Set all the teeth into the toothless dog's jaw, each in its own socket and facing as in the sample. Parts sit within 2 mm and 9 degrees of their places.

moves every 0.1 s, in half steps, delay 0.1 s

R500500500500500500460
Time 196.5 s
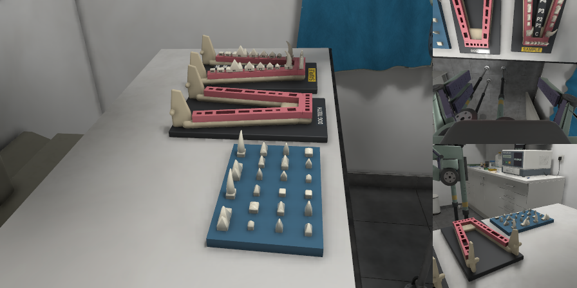C531 R570556525500600500515500599120e644538555

R494506488500506500460
R483514469500514500460
R470526447500524500460e470484497
R459536426500534500460e442492502
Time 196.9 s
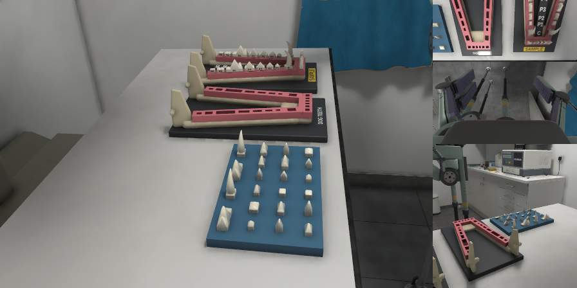C531 R567559519500600500524500597101e641536554

R450544410500542500460e420494503
R442548398500548500460e406490498
R442550396498548502460e402488490
R442552394498550502460e403482480
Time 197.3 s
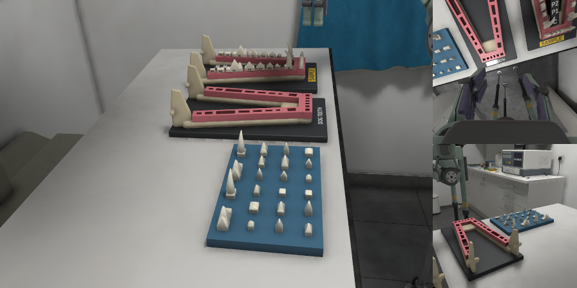C531 R556569499500600501554499584064e622534554

R442552396498548502460e393490474
R440552393500550502466e377506471
R440552395498548502500e371526469
R440552395498548502500e370534459
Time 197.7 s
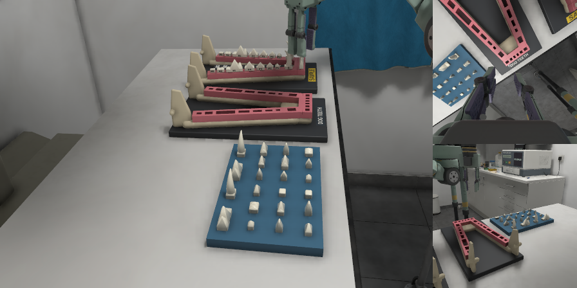C531 R544579478500600501580499561028e598534548

R440554393498550502500e376532447
R442554396500548502500e384536441
R442554396500550502500e395526430
R442554398498548502500e409516422
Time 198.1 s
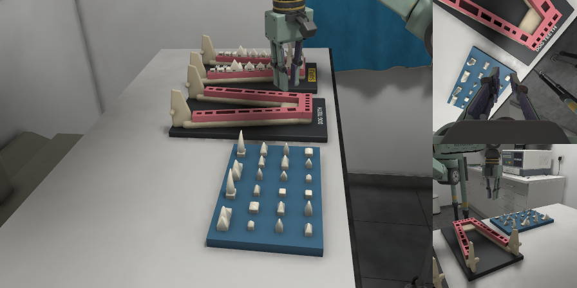C531 R533589458501600501594499534021e578539539

R442556398498548502500e411532420
R442560396498548502500e415536414
R448558408500544502500e433526419
R453552420500538502500
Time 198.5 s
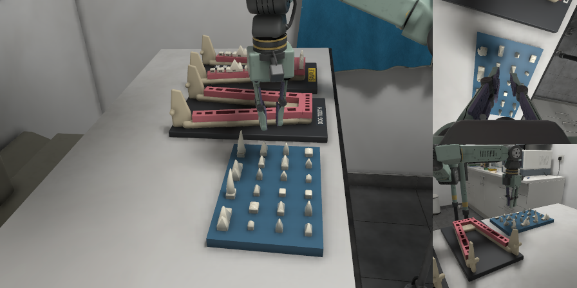C531 R520603435501600501600499496021e557545517

R464544438498528502500
R476536461498518502500
R487524479498510502500
R494510492
